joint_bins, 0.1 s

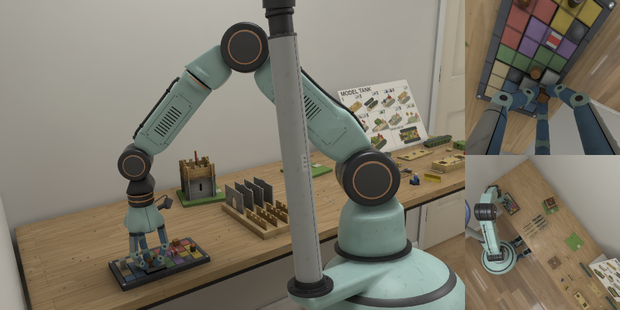R joints -59 31 103 -10 42 -114, 224 433 45, -4 1 -100, -100 -1 4, 13, tips 0 -14 147, 13 7 148, -12 7 148. Torso joints 209. Base. Camera -702 658 607, 85 -43 -31, -46 -88 -5

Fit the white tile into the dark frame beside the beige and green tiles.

128 129 127 128 129 128 0 128 128 128 128 128 128 128 128 128 128 128 128 128
